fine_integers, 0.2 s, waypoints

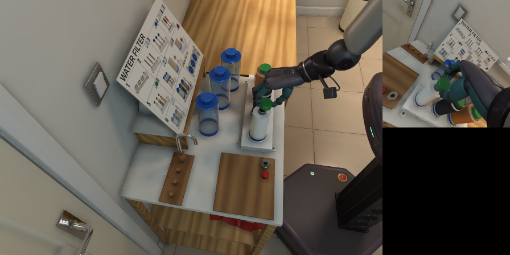R 422 -3 221, 24 2 -97, 97 7 24, 31, tips 15 24 124, 24 70 125, 6 70 125, -10 43 56, -22 42 51. Base. Camera 484 546 868, 19 -54 -82, -98 -20 -9
42172,-344,22091,20174,21765,2679,3120,1475,2408,12403,2434,7048,12536,582,7008,12486,-1011,4339,5569,-2178,4191,5072,0,0,0

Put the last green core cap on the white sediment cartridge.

42362,-579,21160,20169,21749,2662,1657,1613,4331,11897,2295,6054,12326,619,6032,12182,-1025,4370,5548,-2139,4189,5071,-24,-54,-3
